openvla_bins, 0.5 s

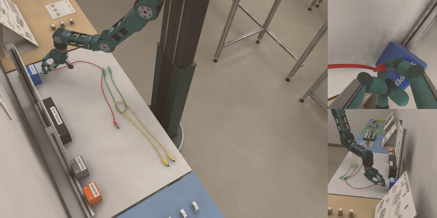R -655 -214 1676, -69 66 29, -49 -13 -86, 20, tips 0 29 105, 12 7 154, -10 6 154. Base. Camera 2256, 10 -54 -84

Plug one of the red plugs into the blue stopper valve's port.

119 132 125 128 128 128 9 128 128 128 128 128 128 128 128 128 128 128 128
